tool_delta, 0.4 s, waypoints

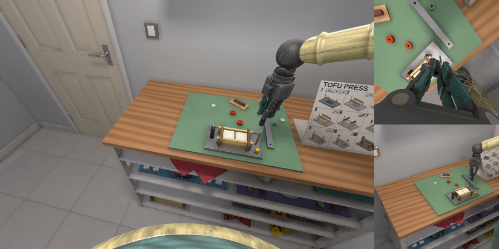R 315 434 514, 0 100 1, 29 1 -96, 16. Base. Camera 640, 0 70 72, 100 0 0

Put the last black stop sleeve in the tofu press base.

R500516503499500500485 B500500500
